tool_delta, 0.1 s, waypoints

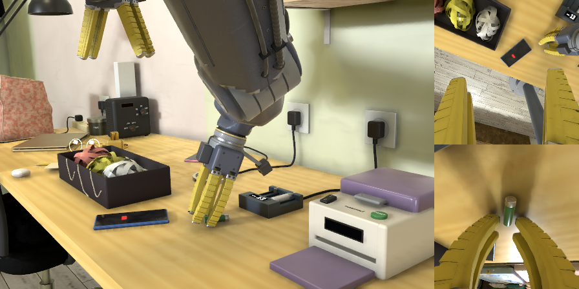R -42 324 868, -36 93 -6, 21 2 -98, 24. L -204 10 951, 0 100 0, 91 0 -41, 110. Camera 337, -1 20 98, 100 3 0

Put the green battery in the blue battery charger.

R502500499500509500508 L500500500
